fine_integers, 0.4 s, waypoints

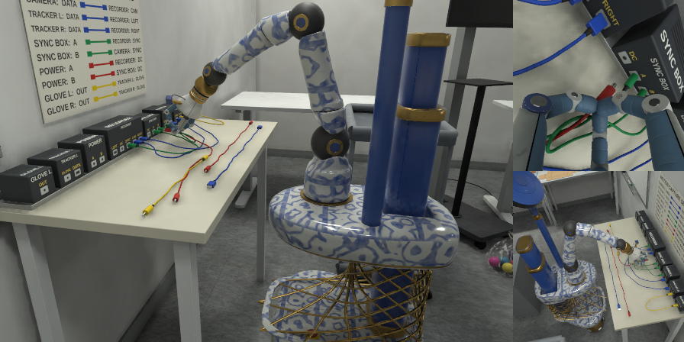R 587 -87 848, 64 -7 -77, 29 -90 32, 1, tips 0 -10 133, 5 3 130, -8 6 133. Base. Camera 74 1070 1156, 18 -92 -35, -98 -19 1
58724,-8699,84825,27092,5709,9611,100,0,-964,13266,506,287,12990,-783,630,13328,0,0,0

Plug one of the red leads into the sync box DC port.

59274,-7861,84058,27012,6679,9985,0,0,-364,12866,156,37,12740,-33,-20,12678,4,0,-1
